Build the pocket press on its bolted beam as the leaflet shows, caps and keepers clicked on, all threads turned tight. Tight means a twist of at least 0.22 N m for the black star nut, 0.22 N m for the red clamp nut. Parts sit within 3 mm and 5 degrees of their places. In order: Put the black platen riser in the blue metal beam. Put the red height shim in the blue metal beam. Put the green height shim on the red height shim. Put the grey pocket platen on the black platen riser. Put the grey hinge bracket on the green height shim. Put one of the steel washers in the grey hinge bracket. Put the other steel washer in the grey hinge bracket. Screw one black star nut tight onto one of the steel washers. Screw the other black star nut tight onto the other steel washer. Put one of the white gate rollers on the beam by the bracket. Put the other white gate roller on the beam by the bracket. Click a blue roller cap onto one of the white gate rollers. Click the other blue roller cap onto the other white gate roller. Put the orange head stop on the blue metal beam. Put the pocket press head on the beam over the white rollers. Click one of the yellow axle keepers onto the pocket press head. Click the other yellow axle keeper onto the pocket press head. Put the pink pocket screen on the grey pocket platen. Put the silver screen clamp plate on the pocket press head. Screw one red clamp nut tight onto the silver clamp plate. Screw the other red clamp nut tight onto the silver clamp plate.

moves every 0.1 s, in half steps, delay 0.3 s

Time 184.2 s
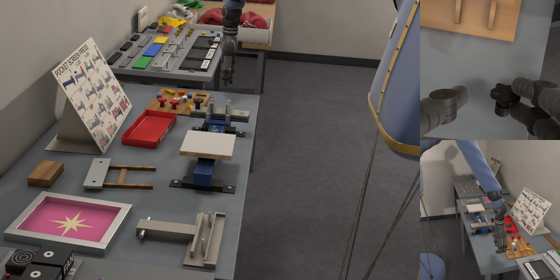C524 R525673783500600500509500600045t500466676i515533678m485533678e576492743

hold
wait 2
Rm500501499
hold
hold
Rm500501500
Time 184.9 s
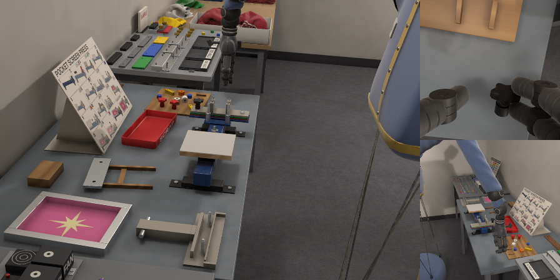C524 R524673783500600500509500600045t500466676i515533678m485533678e575492742

hold
Rt500505500i500495500m500497501
hold
Rt500505500m500496500
Rt500505500i500495500m500495500
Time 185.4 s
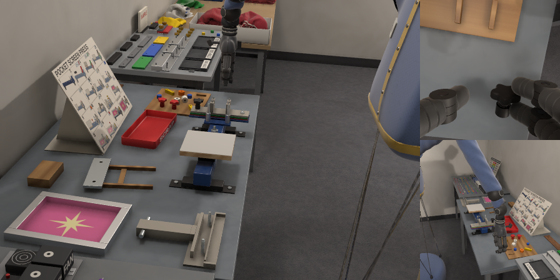C524 R524673783500600500509500600045t500466676i515533678m485534677e575492742

Rt500505500i500495500m500495500
Rt500505500i500495500m500496500
Rt500505500i500495500m500495500
Rt500505500i500495500m500495500
Rt500505500i500495500
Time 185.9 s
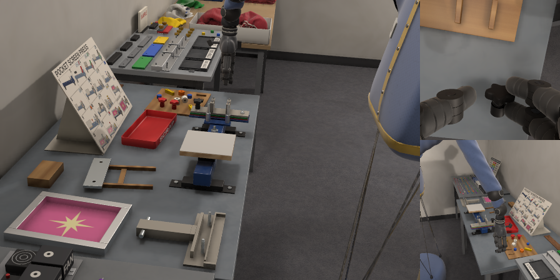C524 R524673783500600500509500600030t500474676i515526678m485527678e575492742

Rt500505500i500495500m500495500
Rt500499500i500494500m500495500
Rt500499500i500494500m500495500
Ri500494500m500495500
Ri500494500m500495500
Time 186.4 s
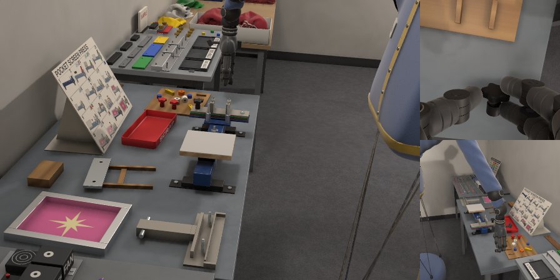C524 R524673783500600500509500600016t500481677i515520678m485520678e575492742

Ri500494500m500495500
Ri500494499m500495500
Ri500495499m500495500
Rm500495500
Rt500501500i500499500m500499500
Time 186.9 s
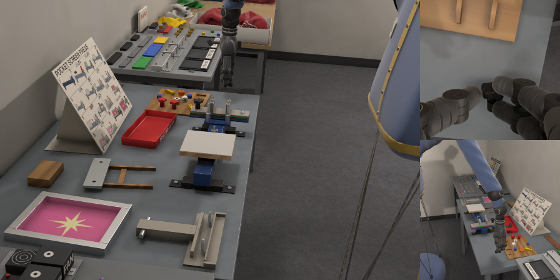C524 R524673783500600500509500600010t500479677i515511679m485513678e575492742

Rt500505499i500497499m500498499
Rt500508498i500495498m500496498
Rt500508498i500494498m500495498
Rt500506498m500495498
Rt500497502i500503502m500502502
